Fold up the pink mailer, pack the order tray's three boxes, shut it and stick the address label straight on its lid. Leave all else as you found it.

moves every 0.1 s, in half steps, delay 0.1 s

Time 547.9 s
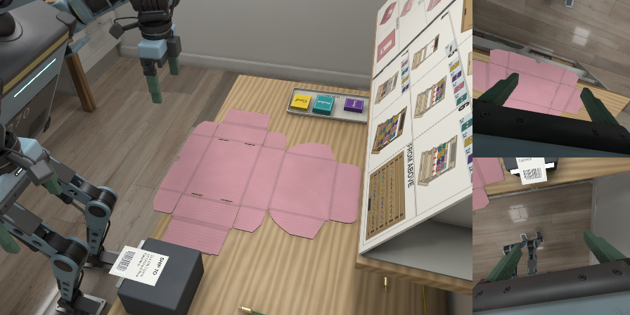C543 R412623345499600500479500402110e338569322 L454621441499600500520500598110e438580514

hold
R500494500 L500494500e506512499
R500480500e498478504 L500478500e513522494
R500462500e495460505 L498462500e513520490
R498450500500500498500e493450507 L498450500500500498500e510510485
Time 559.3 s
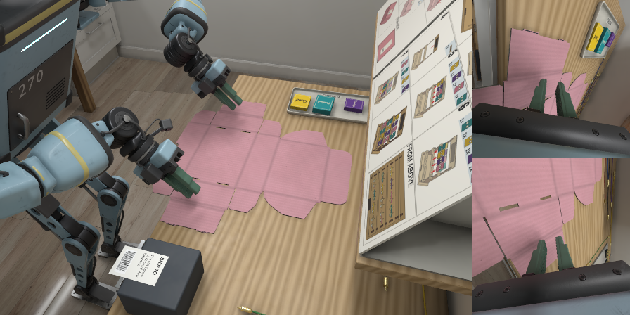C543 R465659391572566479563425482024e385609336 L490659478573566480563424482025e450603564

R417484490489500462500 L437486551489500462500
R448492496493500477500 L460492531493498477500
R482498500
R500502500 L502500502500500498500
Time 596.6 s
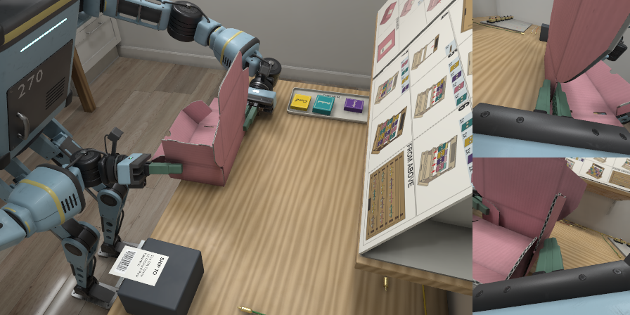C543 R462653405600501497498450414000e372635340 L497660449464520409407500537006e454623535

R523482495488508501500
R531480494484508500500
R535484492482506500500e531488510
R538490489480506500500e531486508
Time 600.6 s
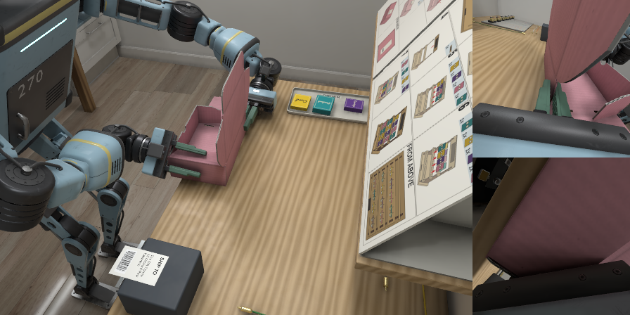C543 R474655410596515476528446579040e404614354 L498660450465520409407500536007e454623535

R503506504471492525500
R503508504473492525500
R503508504473492527500
R503510504474490529500e513460508
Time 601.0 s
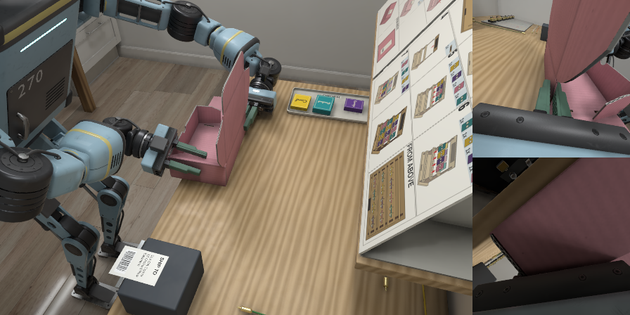C543 R474656410594527477531468590035e406608354 L497660450465520409407500536007e454623535

R501510504476490529500
R501512504478490530500
R500514504478490532500
R496516503480492534500
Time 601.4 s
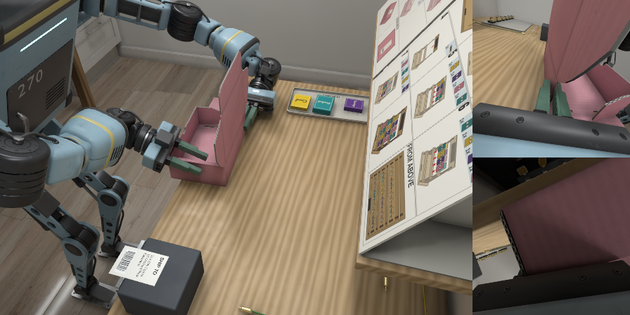C543 R474657411588541478528490595035e408600355 L497660449465521409407501536007e454623535

R492520501482494534500
R490520499482498534500
R488520497482500532490
R491516495487500521490 L494500497500502500500
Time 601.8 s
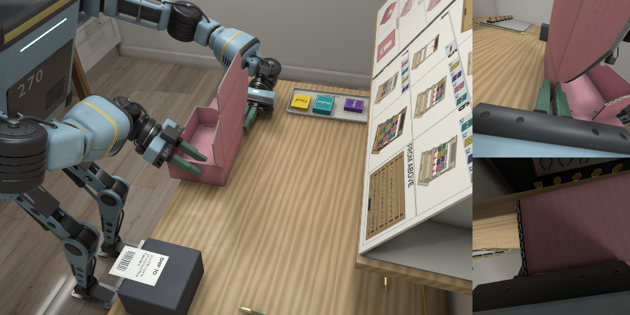C543 R472659411577558475525508597035e409594357 L497660449464520409407501537006e454623535

R493510493497500508490 L494500497500500502500
R497508494504500500490 L495498495500498502500
R499506494510500499490 L497498496500498500500
R499506494512502499490 L497498496500498500500
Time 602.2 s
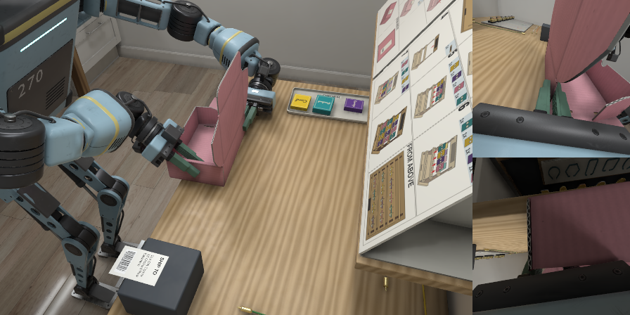C543 R471660410575562478523506597023e407594354 L497660449466520408406501535006e454623537

R499504496510502499490 L499498496500496500500
R498504498506502499490
R500504500500500500491
R500504500498500502491
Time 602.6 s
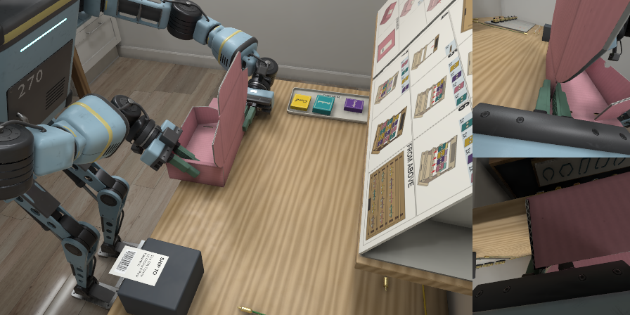C543 R471660409576563482524499597017e405595352 L497660449468521408406500533006e453623539

R500504502498500502491
R500506502496500501493
R500508502488500502500
R500510502479500505510
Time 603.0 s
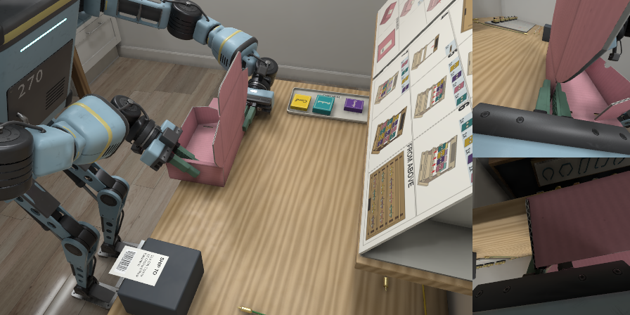C543 R471660409576562480524502597017e406595353 L497660449468521408406501533006e453623539

R500512502473500509507e530486538
R500508500473500507473
R502508500479500504500
R500508498
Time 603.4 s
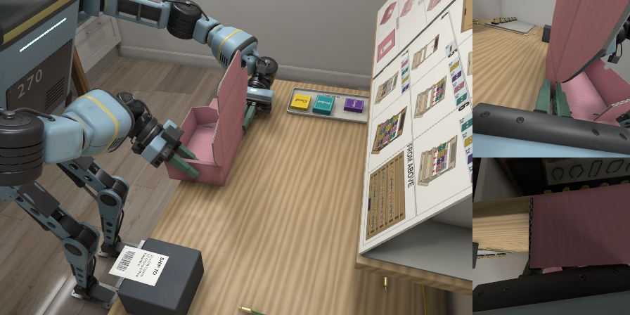C543 R471660409573562473523515596024e409593357 L497659449468520408406501533006e453623539

hold
R500508498490500501500
R502508500498500498500
R502506502509500495500
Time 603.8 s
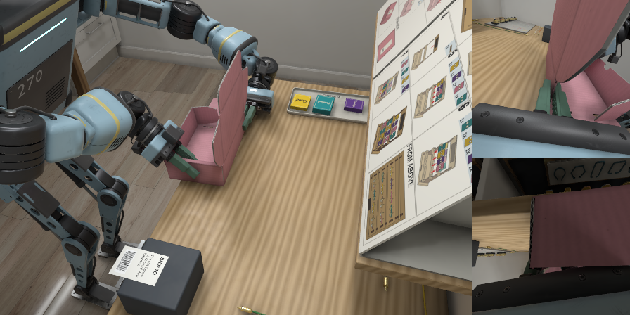C543 R471660408573563473524513596020e409593357 L497659449468520408406500533006e454623539

R501504504517500494500
R503504504517500494500
R503502504509500495500
hold
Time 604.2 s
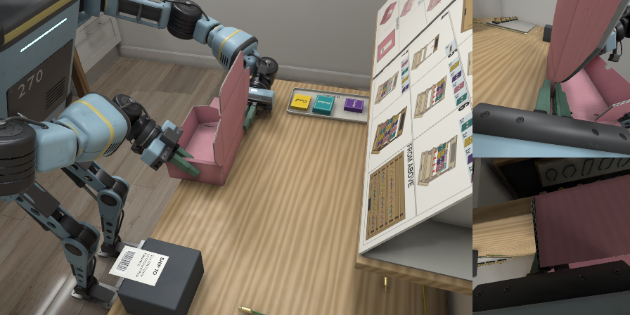C543 R471660409575563480525501597009e406595352 L497660449468520407405500533006e453623539

hold
R501502504 L497502496500502500520
R501500504 L498502500
R502500502500498500500 L510494531
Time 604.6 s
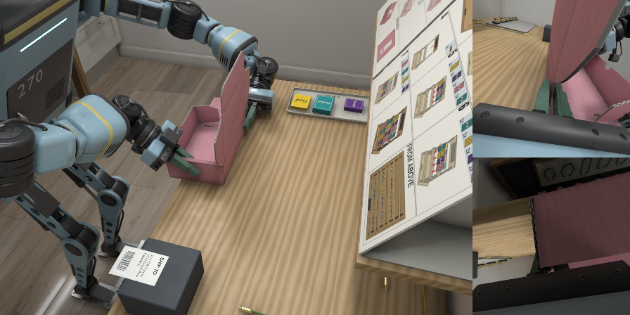C543 R471660409575563481524501597008e406595353 L497660449467520408406500533026e453623539

L524486565
L528480580500502496500
L515478570501506490491
L486466545506516470500
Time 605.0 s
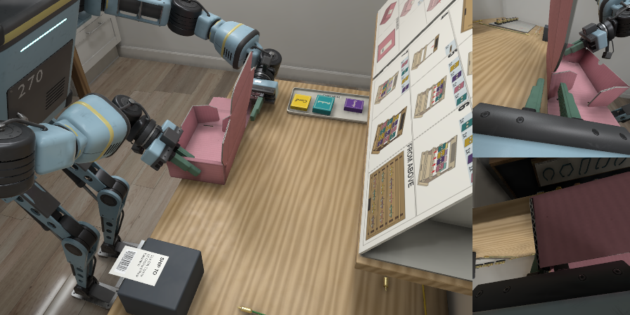C543 R471660409575563481524501597008e406595353 L501656464467522408406503535023e453620545

L455456519508524451478
L439450505510530439500
R498500500 L438452498510532437500e493436554
L443456485510534435500e498438532
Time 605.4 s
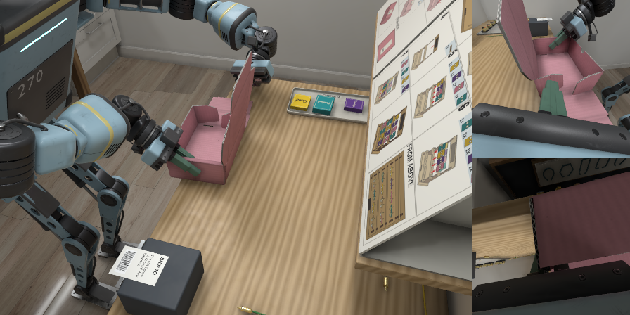C543 R471660409575563481524501597008e406595353 L490646466462543418424536554000e452609558

L450462468510534437500e503446510
L458472444510532437500e512452483
L469480424508532436500e519454458
L478490403508532438500e524458432
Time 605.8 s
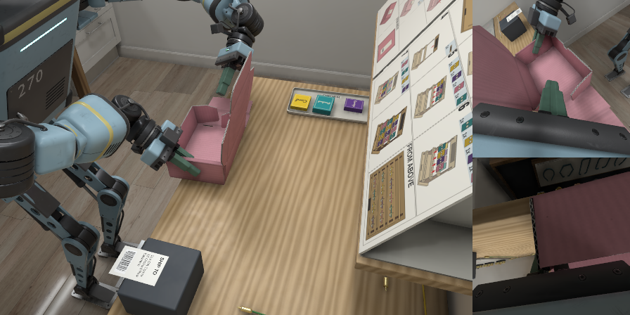C543 R471660409575563481524501597008e406595353 L481640457468563429458558570000e454598556

L485498391509530443500e525460412
L488510384508524451500
L490518382505518458500
L493530380504514468500
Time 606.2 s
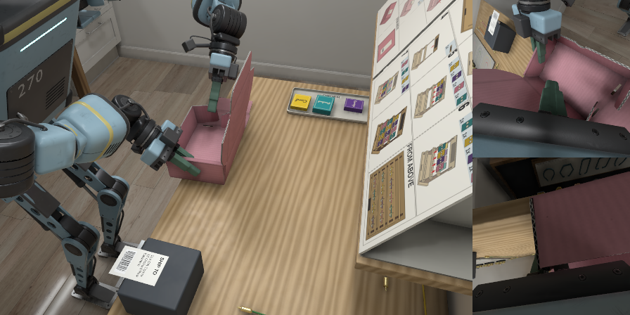C543 R471660409575563481524501597008e406595353 L478641433483577439499562578000e459592535

L496532387503512476500
L497524427501506488500
L499510476500500496500
hold
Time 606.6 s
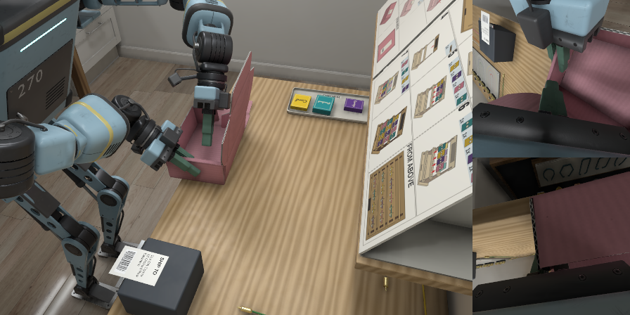C543 R471660409575563481524501597008e406595353 L477646414490580441514559579000e459593519

hold
hold
hold
L499512490
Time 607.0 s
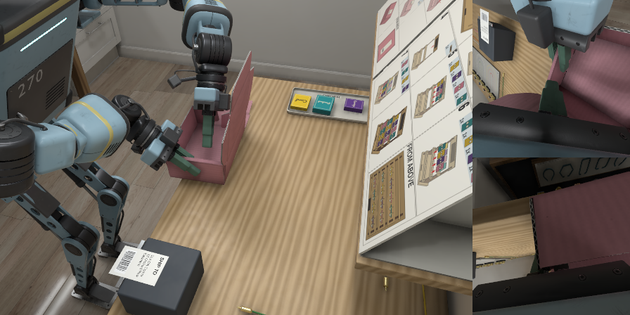C543 R471660409575563481524501597008e406595353 L478646414491580441513559579000e459593519

L496524479e499508474
L495530473
L495528475
L498522486
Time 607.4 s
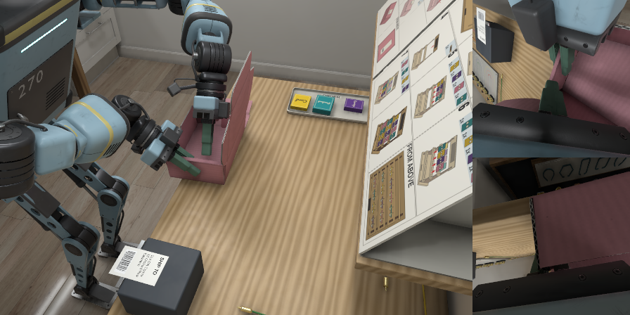C543 R471660409575563481524501597008e406595352 L477651410490580441513559579000e458595514

L500518496
R500500500 L498524500
R498502498 L498528500
hold
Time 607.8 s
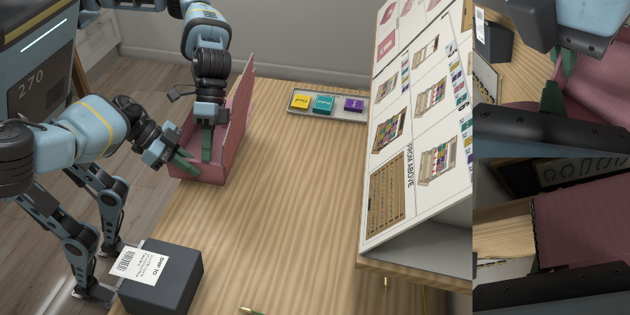C543 R471660409575564481524501597008e406595352 L477652409491579440513561578000e458596514

R498502498500498498510
R498502498500500498503
hold
hold
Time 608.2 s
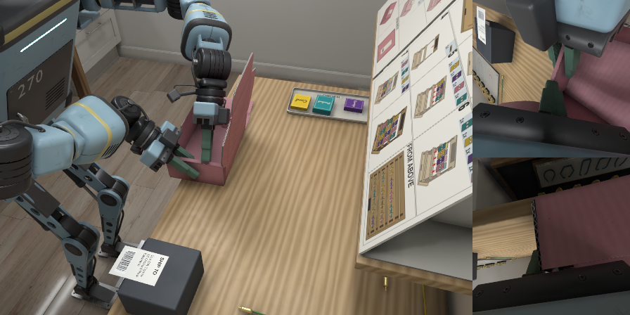C543 R470661409575563481524500597012e405595352 L477652409491579439513561578000e458597514

L500526502
hold
hold
hold
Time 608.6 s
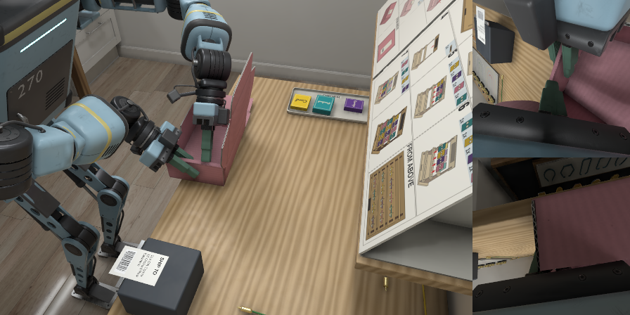C543 R471661409575563481524500597012e405595352 L477652409490579439513561578000e458597514

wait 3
R504500497
hold
R504502497
hold
hold
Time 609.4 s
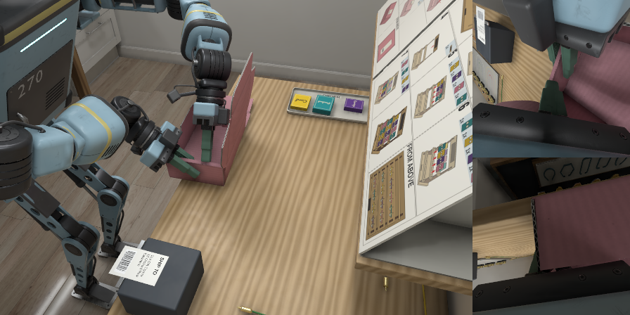C543 R471660408575563481524500597012e405595352 L477652409490579439513562578000e458597514

L500528502
L500532502
R502502500
R504502502500500500506
R504500502
R505498505
hold
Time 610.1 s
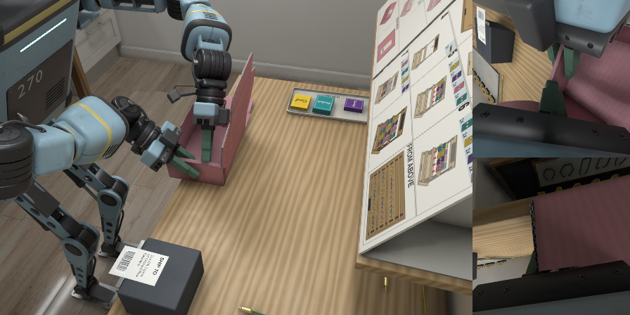C543 R471660409576563481524500597018e406595352 L477652409490579439513562578000e458597514

L500528502
L501508510
L502484520
L503460525
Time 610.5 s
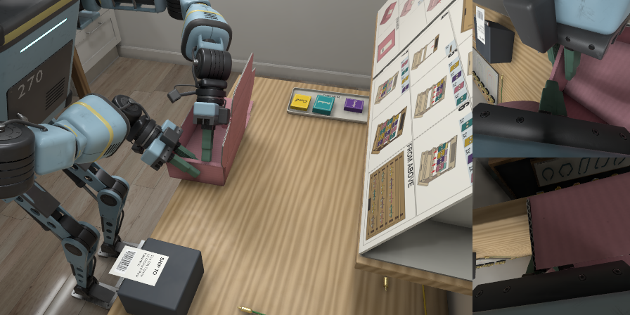C543 R472660409575563481524500597018e406595353 L477651411490580441513560579000e459596516

L505446525
R498500500498500500497 L502466516
R500502500500500500509
R500502500
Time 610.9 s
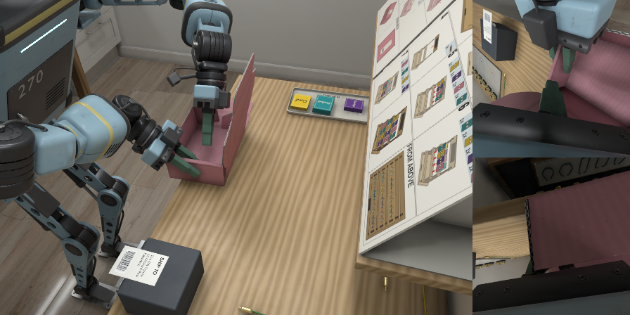C543 R471660409576563481524500597018e406595353 L478644414491580441513560579000e459591519

hold
hold
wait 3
R498502502
hold
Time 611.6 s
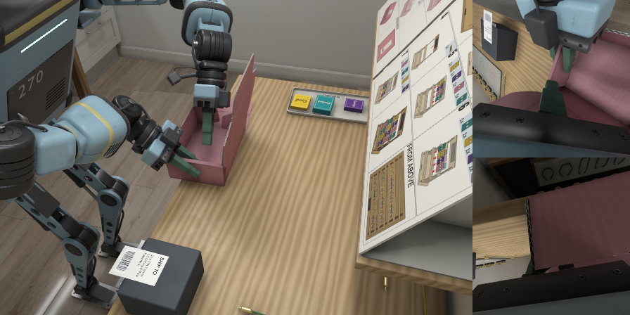C543 R471660409576563481524500597018e406595352 L478644414491580441513560579000e459591519

hold
hold
R500504500490500503500
R500506500479500505506
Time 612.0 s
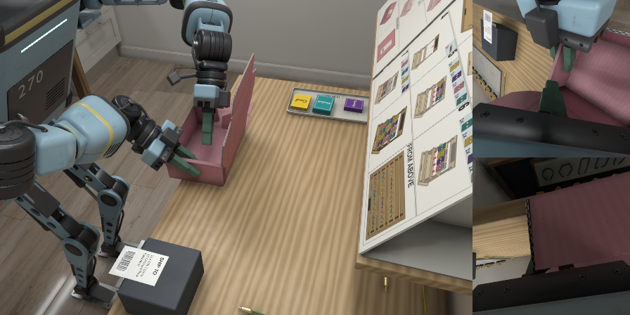C543 R471660409575563478524505597019e407595353 L477644414491580441513559579000e459592519

R500508500477500507500
R502510500477500505490
R500508496485500504475
R501508494
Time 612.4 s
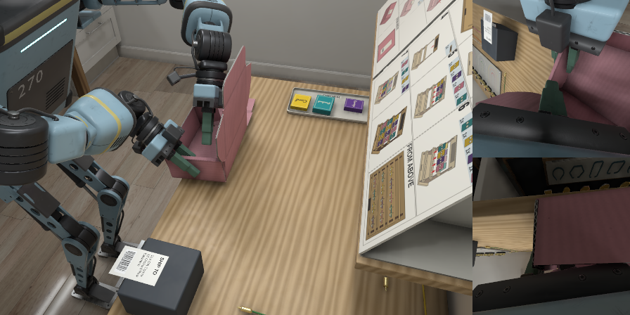C543 R471661410573562472523516596015e410594358 L477644415491580441513560579000e459592519

hold
R501508492496502500500
R501506494502502498500e498500498
R501504494511502495500e491502489
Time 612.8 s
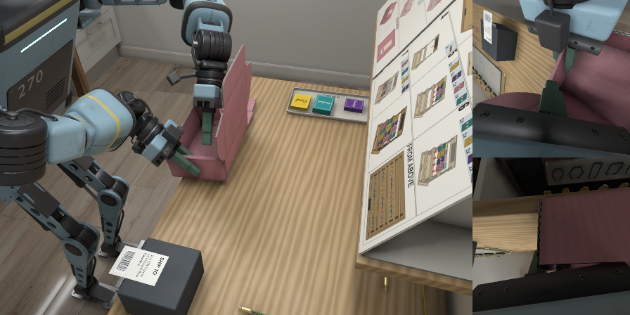C543 R471661410574563476523511597011e409594357 L477644415491580441513560579000e459592519

R500502496515502494500
R500500496517502496500
hold
R500500498502500498500
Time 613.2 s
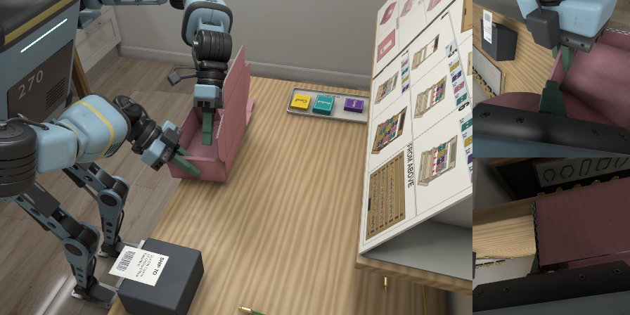C543 R471661409575563481524500597008e406595353 L478644414491580441513560579000e459592519

hold
hold
L499510492
L498520484
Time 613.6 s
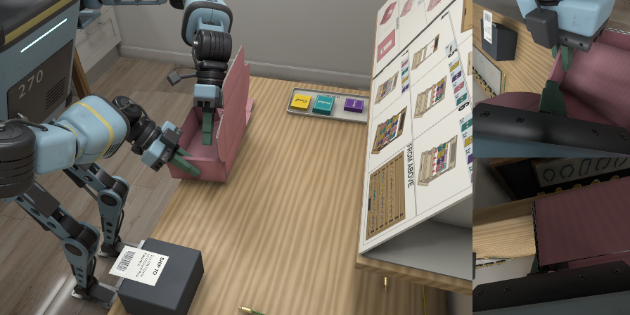C543 R471661409575563481524501597008e406595353 L477645413490580441513559579000e459592518

L496526479
L496524479
L496524481
L496524483
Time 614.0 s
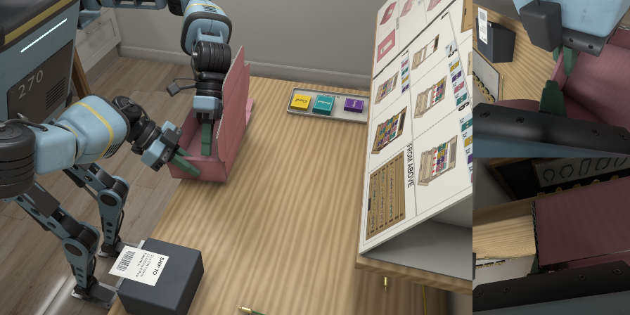C543 R471661409575563481524501597008e406595353 L477650410491580441513560579000e458595514

L497522490
L497524496
L496526498
L494530497e499506490
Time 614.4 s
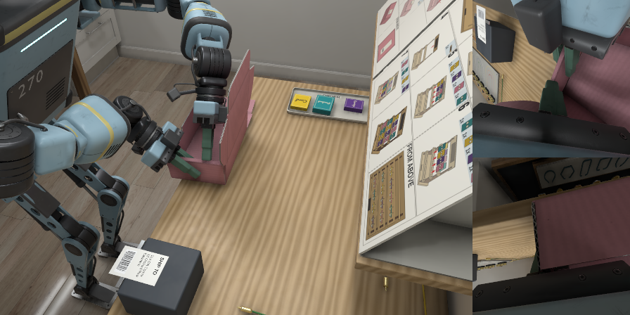C543 R471661409574565481525500597009e406595352 L477651409491580440513560579000e458596513

R500496500
R498496498
R499496496
R500496498497498494510
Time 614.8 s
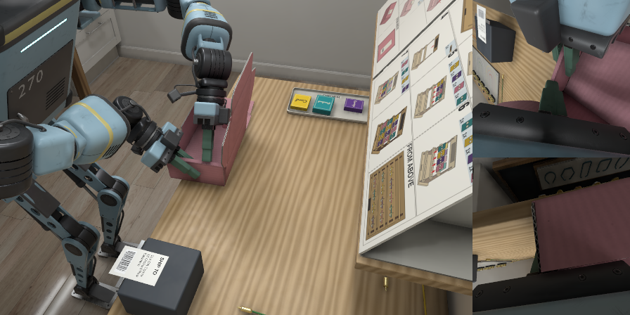C543 R471662408574565482524500597009e405595352 L477651409491579440513561578000e458596513

R500496498497500494503
hold
hold
hold
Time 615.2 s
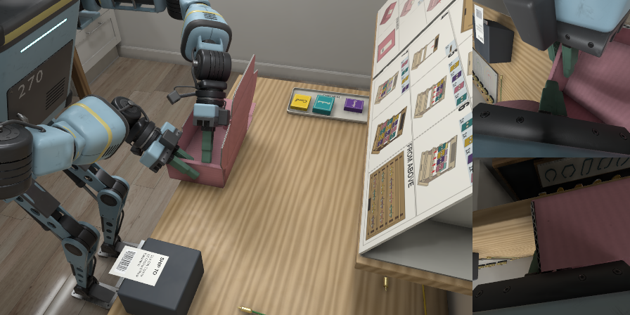C543 R471661408575563481525501597012e405595352 L477652409491580440513561579000e458596513

hold
hold
L496502498
L495492495
L495490495
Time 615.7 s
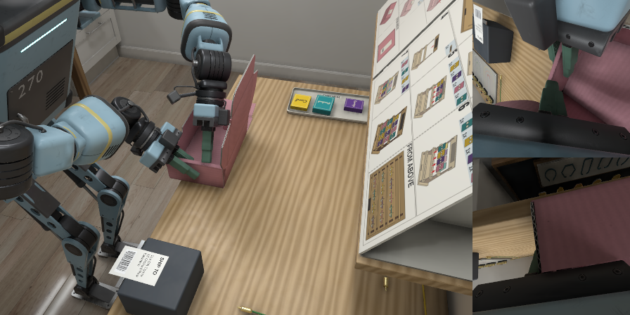C543 R471661408575563481525500597013e405595352 L477652409491580441513560579000e458596513

hold
hold
hold
R502500502500500500497
R501500506500500500497
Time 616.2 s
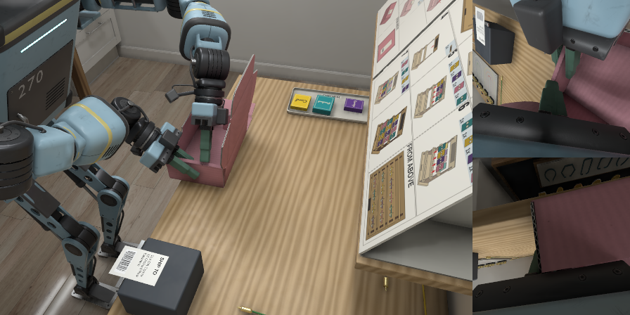C543 R471661408575563481524500597012e405595352 L476651408491580441513559579000e458595512

R501500504500498500497
R501500504500498500497
L500500498
hold
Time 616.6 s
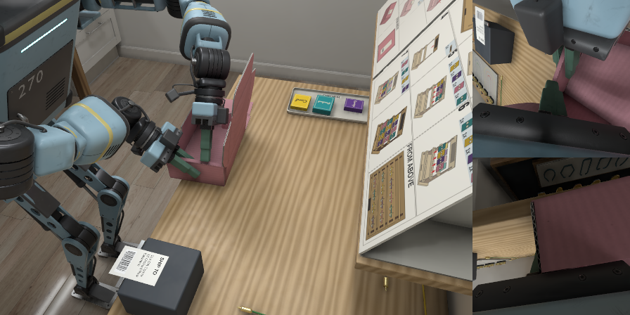C543 R471661409575563481524500597009e406595352 L476651408491581442513559579000e458595512

hold
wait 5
L500506500
L500512500
L500518500
